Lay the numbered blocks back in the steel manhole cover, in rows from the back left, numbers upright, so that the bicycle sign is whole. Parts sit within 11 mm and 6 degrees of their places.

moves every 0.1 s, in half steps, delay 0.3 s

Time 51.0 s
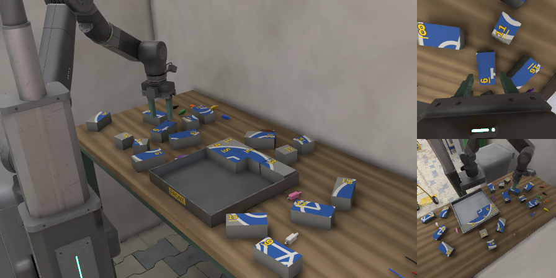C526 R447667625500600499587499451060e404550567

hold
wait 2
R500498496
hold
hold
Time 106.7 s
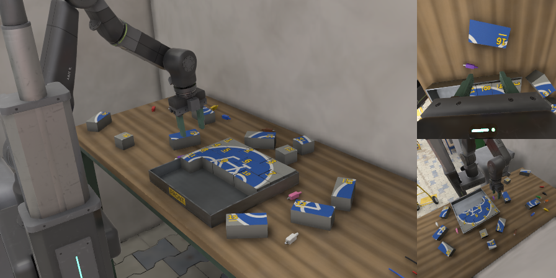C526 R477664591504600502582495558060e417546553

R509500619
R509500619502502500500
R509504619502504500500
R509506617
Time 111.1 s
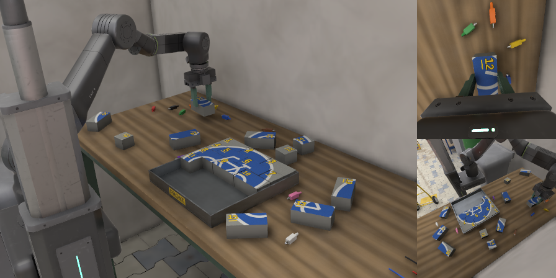C526 R482666657500600500585500553048e424579588

R503482384500498500500
R502490376500496500500
R502494374
R502494376500498500500
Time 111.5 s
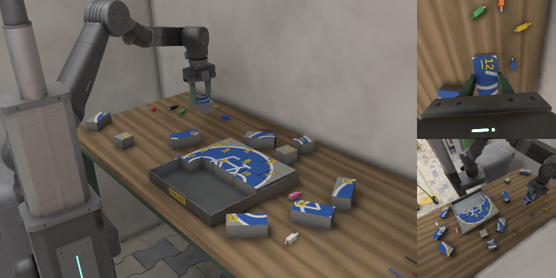C526 R482661639500600500584500554048e423564576

R502496376500498500500
R500496375498496500500
R500496373
R502496376500498500500
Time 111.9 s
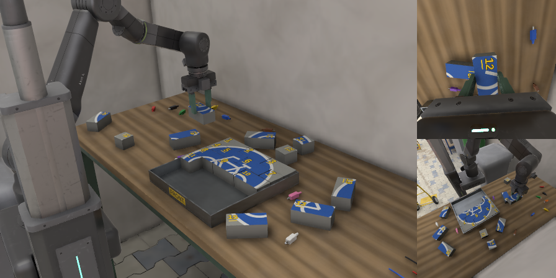C526 R483661612500600501583499556048e421552560

R502496376500498500500
R502496376498496502500
R502500376
R501504378500498500500
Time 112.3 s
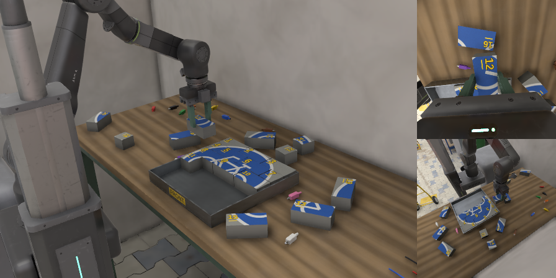C526 R484661585500600501582499557048e419545546

R500506388500498500500
R501506402498498500500
R501506428498498500500
R500504454
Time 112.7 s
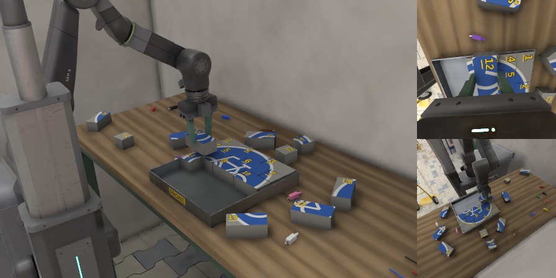C526 R484662557500600501581500559048e419541534

R500500480
hold
R498496502
hold
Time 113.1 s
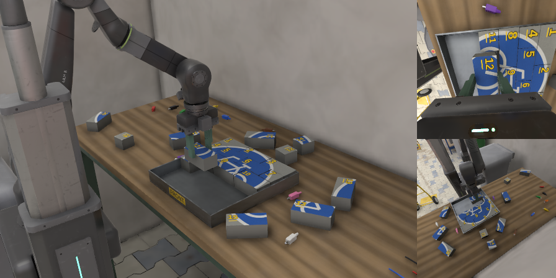C526 R485664543499600500580501560048e420540530

R498496500
hold
R498496502
hold
R498498502
hold
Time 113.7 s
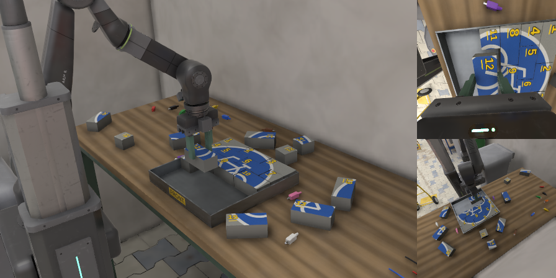C526 R485664543500600500580501560048e420540530

hold
hold
R498504500
R498514502500498498500
R496528502
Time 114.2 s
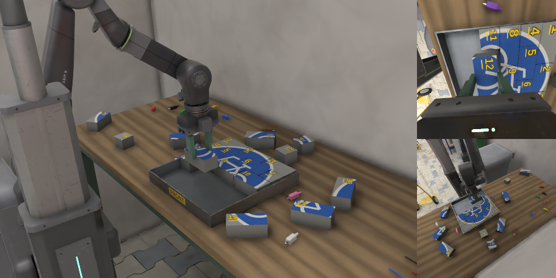C526 R485664543500600500580501560048e420540530

R496538502500500500500
R496540502
R496536504
R496524504
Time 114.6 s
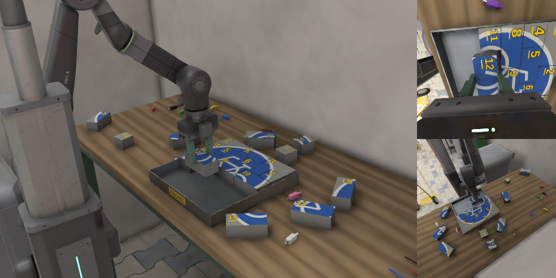C526 R484670544500600500580500561048e424542532

R498516502500500500510
R498506502500500500505
hold
hold
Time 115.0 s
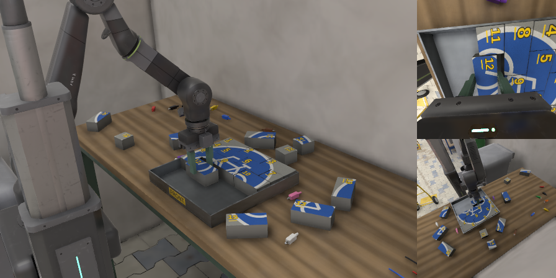C526 R484677544500600500580500560048e428545535

R498500500
hold
R498498500502500498500
R498494500509500489500
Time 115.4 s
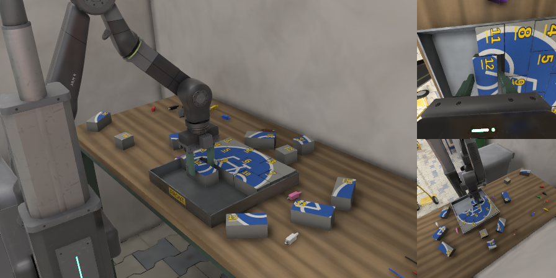C526 R484677544500600500580500560053e428545535

R496488500516500477500
R498486502518500476500
R502488504516500479500
R511494509509500487500
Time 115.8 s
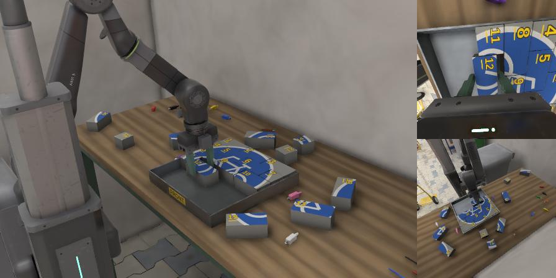C526 R484676544508599506579490560053e425543532

R517496514
R513498513
R505500507
hold
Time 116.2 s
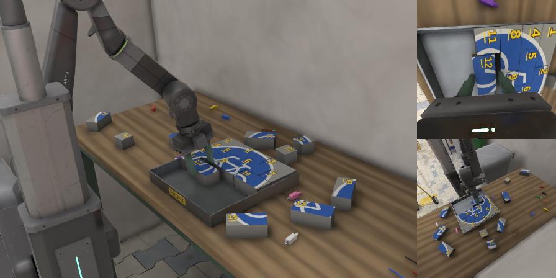C526 R486674546518597514578477559054e422542531

hold
R498482500
R498466496500500500507
R507462485496498504500
R523466474493494509500
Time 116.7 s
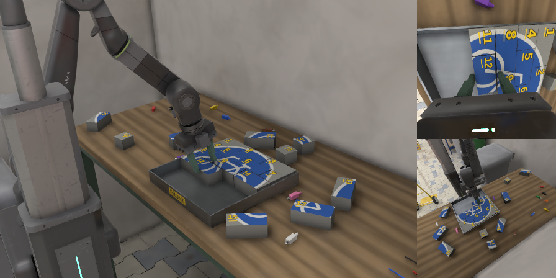C526 R487674547518597514578478559053e422541531

R546472458491490511500
R562480442489486511500
R573488432489484511500
R579492429491484511500
